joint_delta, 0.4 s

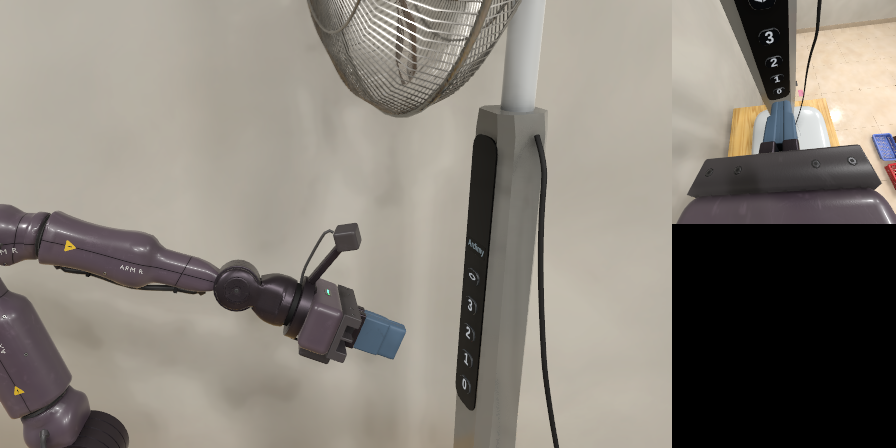R joints 4 -25 1 132 -14 5 8, 360 -18 1364, 92 -7 -39, -2 -99 11, 0. Camera 245 -631 1735, 8 93 -35, 100 -9 0

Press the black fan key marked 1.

R372537352563449254507500
